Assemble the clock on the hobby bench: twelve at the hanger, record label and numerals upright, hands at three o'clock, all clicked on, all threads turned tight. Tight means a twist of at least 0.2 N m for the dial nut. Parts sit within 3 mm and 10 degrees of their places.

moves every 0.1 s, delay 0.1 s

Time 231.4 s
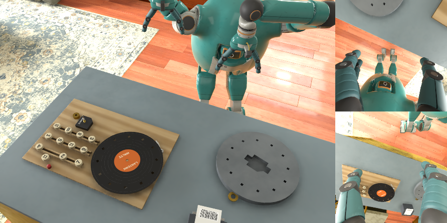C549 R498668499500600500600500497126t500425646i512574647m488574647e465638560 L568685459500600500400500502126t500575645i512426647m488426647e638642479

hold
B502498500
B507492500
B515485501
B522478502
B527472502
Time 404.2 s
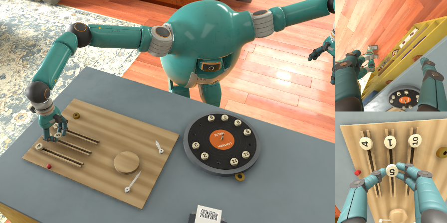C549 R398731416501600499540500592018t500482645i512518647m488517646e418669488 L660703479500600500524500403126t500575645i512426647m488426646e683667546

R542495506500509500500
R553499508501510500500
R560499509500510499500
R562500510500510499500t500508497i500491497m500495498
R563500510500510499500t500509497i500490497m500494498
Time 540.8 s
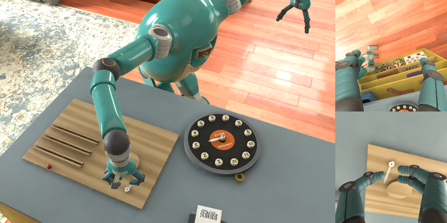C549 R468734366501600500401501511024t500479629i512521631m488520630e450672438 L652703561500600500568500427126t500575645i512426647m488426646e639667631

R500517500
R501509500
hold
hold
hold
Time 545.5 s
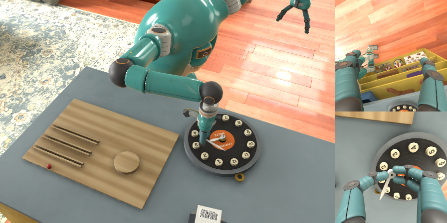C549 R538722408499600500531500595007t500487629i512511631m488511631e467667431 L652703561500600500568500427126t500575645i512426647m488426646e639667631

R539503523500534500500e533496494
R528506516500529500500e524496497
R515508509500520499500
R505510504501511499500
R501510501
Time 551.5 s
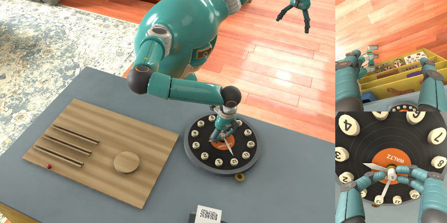C549 R556737419503600503577495564020t500481629i512518630m488518631e480671427 L652703561500600500568500427126t500575645i512426647m488426646e639667631

R501491500
R501487500
R500486500
R500489500
R500493500
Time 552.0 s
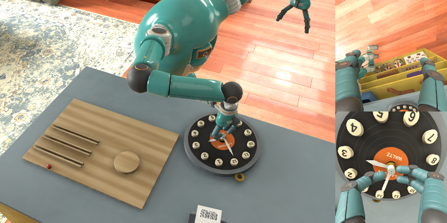C549 R556732419503600503577495564020t500481630i512518631m488518631e480670428 L652703561500600500568500427126t500575645i512426647m488426646e639667631

R500496500
Re500496501
hold
hold
hold
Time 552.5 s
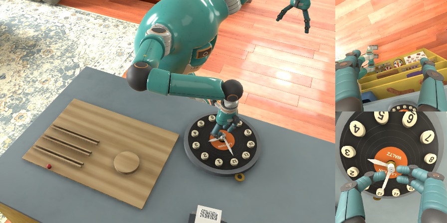C549 R556730419503600503577495564020t500481630i512518631m488518631e480668428 L652703561500600500568500427126t500575645i512426647m488426646e639667631

R500494499
R500487499
R500484500
R500486501
R500492500
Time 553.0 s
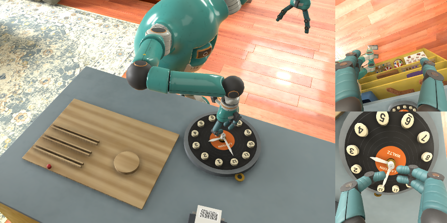C549 R556725419503600503577495564020t500481630i512518631m488518631e480667428 L652703561500600500568500427126t500575645i512426647m488426646e639667631

hold
hold
hold
B499499495
B494495482
B488490464
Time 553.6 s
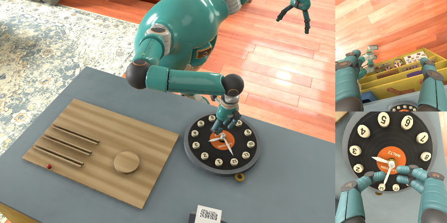C549 R552724418503600503578496563020t500481630i512518631m488518631e476666429 L651704558499600500567501426126t500575645i512426647m488426646e639667628

B483486448
B480485440
B480485441
B483487449
B488490464
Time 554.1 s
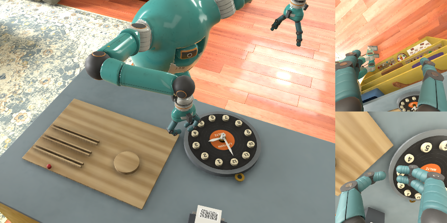C549 R513724416504600502588495547020t500481630i512518631m488518631e445666440 L636703536500600501552501415126t500575645i512426647m488426646e639667609

B494495483
hold
hold
hold
hold
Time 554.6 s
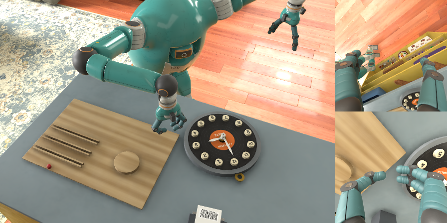C549 R504724417504600502590495543020t500481630i512518631m488518631e433666446 L633704531500600500548501412126t500575645i512426647m488426646e637667602

hold
hold
hold
R496493499500502500500t500497500i500502500m500502500
R489487497500504500500
R475485494500508500500t500498500
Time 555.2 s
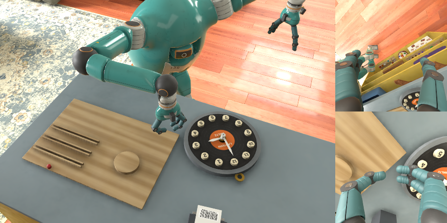C549 R503723417504600502591495542021t500480630i512519631m488519631e432666446 L632703531500600500548500412126t500575645i512426647m488426646e638667602

R461487491500511501500
R448492487500512501500
R441497485500512501500
R437500484500512501500
R437500484499512501500
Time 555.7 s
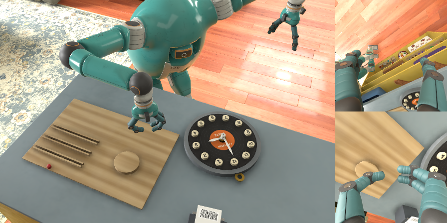C549 R481717412504600502597496524024t500478629i512520631m488520631e418666454 L632703531500600500548500412126t500575645i512426647m488426646e638667602

R437501484499512501500
R438500485500512501500
R438500484500512501500
R438500484500512501500
R438501484500512501500
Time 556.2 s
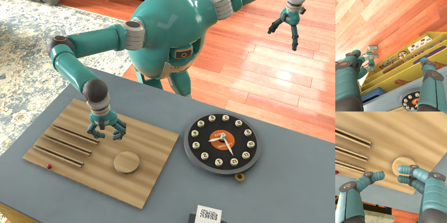C549 R447717403503600500600497502024t500478629i512520631m488520631e405668465 L632703531500600500548500412126t500575645i512426647m488426646e638667602

R438500484500512501500
R438500484500512502500
R438501485500512502500
R440504485500512501500
R443507485499512501500
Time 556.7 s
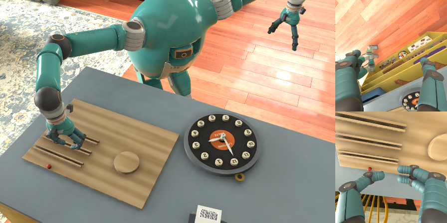C549 R414718395502600501598498479024t500478629i512520631m488520631e403669468 L632703531500600500548500412126t500575645i512426647m488426646e638667602

R455516488499511502500
R470526492500510502500
R485533495500506501500
R494535498
R499532500e500501500
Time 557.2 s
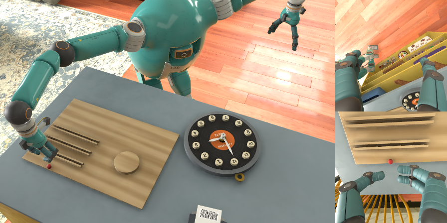C549 R393728389501600501592499462024t500478629i512520631m488520631e406673462 L632703531500600500548500412126t500575645i512426647m488426646e638667602

R501527500
R502518499
R500511500
hold
hold
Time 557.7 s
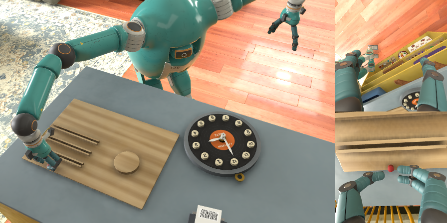C549 R393741389501600500592499461024t500478629i512520631m488520631e406674462 L632703531500600500548500412126t500575645i512426647m488426646e638667602

hold
hold
R499504501
R499508501500501500500
R499511500
R500512500
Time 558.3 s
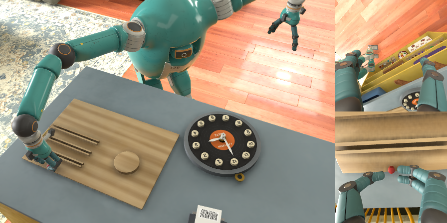C549 R393742389501600500592499461024t500478629i512520631m488520631e406674462 L632703531500600500548500412126t500575645i512426647m488426646e638667602

R500510500
R500507500
hold
hold
hold
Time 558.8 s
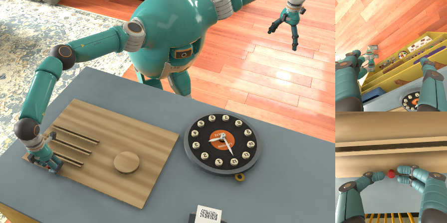C549 R393747389501600500592499461024t500479629i512520631m488520631e406675461 L632703531500600500548500412126t500575645i512426647m488426646e638667602

Rt500506500i500495500m500495500
hold
Ri500495500m500495500
Rt500503500i500495500m500495500
Ri500495500m500495500
Rt500503500i500495500m500495500
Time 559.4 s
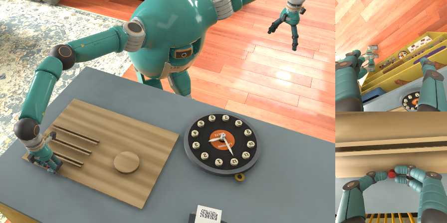C549 R393747389501600500592499461012t500484629i512514631m488514631e406675461 L632703531500600500548500412126t500575645i512426647m488426646e638667602

Rt500503500i500495500m500495500
Rt500504500i500495500m500495500
Rt500499500i500501500m500495500
Rt500500499i500499499m500499499
Rt500502498i500498498m500499498
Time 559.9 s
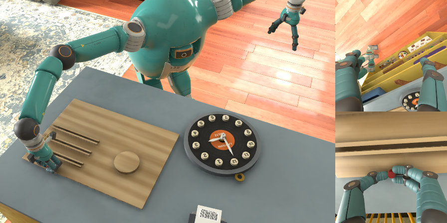C549 R393747389501600500592499461006t500486630i512511631m488508631e406675461 L632703531500600500548500412126t500575645i512426647m488426646e638667602

Rt500504498i500497499
R500500500t500503499
R500498500m500499500
R500494500
R500489500
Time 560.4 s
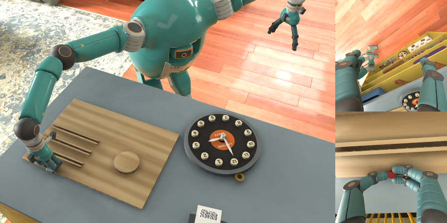C549 R393746389501600500592499461006t500487629i512510630m488509630e406675461 L632703531500600500548500412126t500575645i512426647m488426646e638667602

R501479500
R502466499500499500500t500503499i500497499m500497499
R510459501500497500500
R523458504500495500500
R539468507500494500500
